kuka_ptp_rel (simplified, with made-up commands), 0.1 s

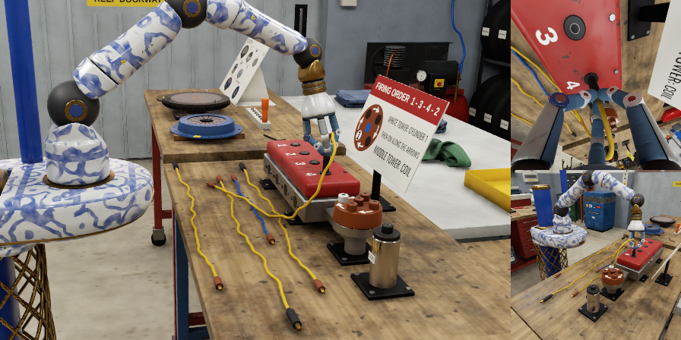R joints -9 45 -1 72 -15 56 59, 662 25 1004, 17 -21 -96, 70 -66 27, 4, tips 0 -6 144, 8 6 144, -10 10 145. Torso joints 582. Base. Camera 151 -1378 1437, 22 92 -31, 98 -22 2

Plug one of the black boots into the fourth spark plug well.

PTP_REL {A1 -0.05, A2 -1.09, A3 -0.01, A4 0.57, A5 0.05, A6 0.44, A7 -0.09}
GRIP(32.8)
